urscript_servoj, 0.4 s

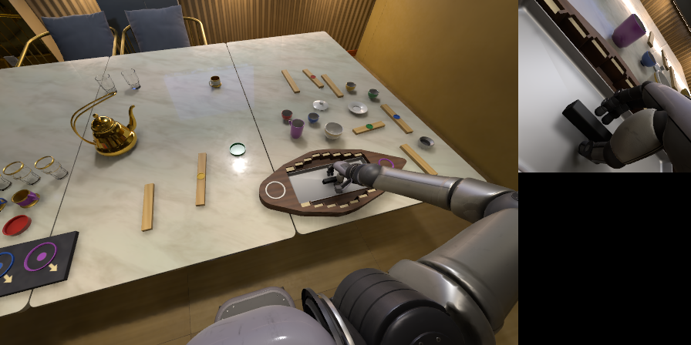R joints 123 82 17 98 -133 -14 52, 456 -402 28, 6 1 -100, 100 -3 6, 33, tips 12 17 105, 19 63 105, 4 62 106, -8 34 55. Torso joints 762. Base. Head -15 55. Camera 120 -21 674, 56 -15 -82, -26 -97 0
servoj([2.1450, 1.4309, 0.3045, 1.7048, -2.3163, -0.2403, 0.9158])
rq_move(152)
set_thumb([0.012, 0.017, 0.105])
set_index([0.019, 0.063, 0.105])
set_middle([0.004, 0.062, 0.106])
set_ring([-0.008, 0.034, 0.055])
set_torso([0.762])
set_base([0.000, 0.000, 0.0000])
set_head([-0.2616, 0.9584])

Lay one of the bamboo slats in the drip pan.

servoj([2.2712, 1.4555, 0.2188, 1.7236, -2.2196, -0.2707, 0.8013])
rq_move(107)
set_thumb([0.012, 0.009, 0.105])
set_index([0.020, 0.070, 0.105])
set_middle([0.005, 0.070, 0.106])
set_base([0.000, 0.000, -0.0001])
